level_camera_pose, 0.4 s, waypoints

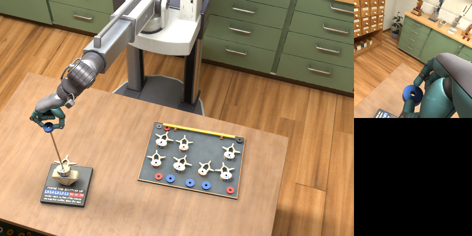R -388 1229 865, -6 94 -35, -99 -3 11, 10, tips 17 26 105, 18 68 105, 7 34 77, -8 30 70, -17 31 62. Base. Camera 1615, 2 80 60, 100 -3 0
R403807466494594465401497511010t500500500i500500500m500500500r500500500l500500500 B500500500

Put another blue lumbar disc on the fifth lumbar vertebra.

R403809466489590459401493511000t500502499i501495498r500500499l501500500
